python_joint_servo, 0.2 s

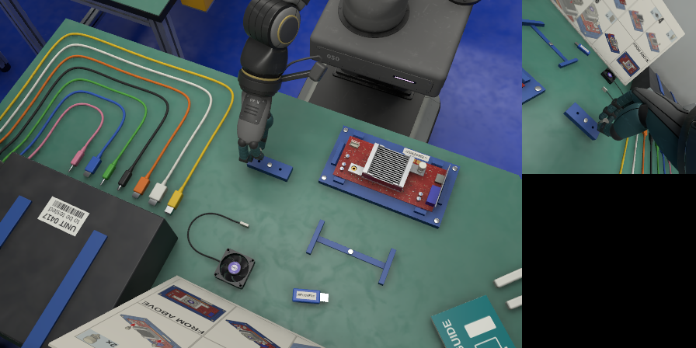R joints 1 5 -11 113 17 26 -23, 506 -56 53, 0 0 -100, 100 -1 0, 4, tips 13 31 104, 20 46 106, 5 49 105. Torso joints 383. Base. Camera 845 165 801, -36 -24 -90, -41 91 -8
arm.servo_j([0.018, 0.094, -0.185, 1.981, 0.298, 0.449, -0.410])
arm.gripper.move(0.004)
arm.move_thumb(0.013, 0.031, 0.104)
arm.move_index(0.020, 0.046, 0.106)
arm.move_middle(0.005, 0.049, 0.105)
torso.move(0.383)
base.move(0.000, 0.000, 0.000)

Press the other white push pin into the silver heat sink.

arm.servo_j([-0.067, 0.012, -0.159, 2.017, 0.107, 0.474, -0.154])
arm.gripper.move(0.000)
arm.move_thumb(0.014, 0.040, 0.101)
arm.move_index(0.019, 0.041, 0.104)
arm.move_middle(0.005, 0.044, 0.103)
